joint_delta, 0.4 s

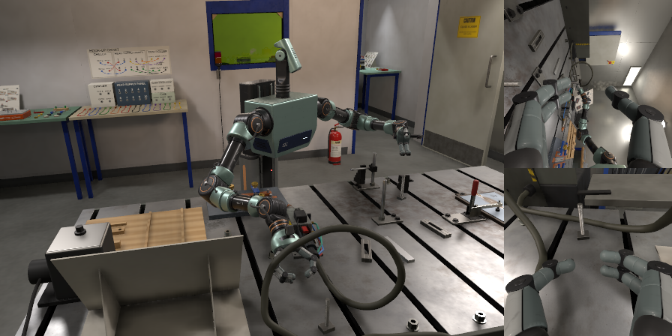R joints 10 51 90 21 -48 123, 633 -594 72, 78 -36 -51, -42 -91 2, 32, tips 0 -26 130, 12 23 131, -12 24 131. L joints -3 68 112 149 -39 97, 523 252 239, 52 -85 -4, -4 -7 100, 51, tips 0 35 145, 12 -33 147, -12 -33 146. Torso joints 621. Base. Camera 1165 -1267 707, -68 65 -34, 70 72 -4

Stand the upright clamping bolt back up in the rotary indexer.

R426588644461397687500t500500500i500500500m500500500 L502498500494499505501t500500500i500500500m500500500 B500500500
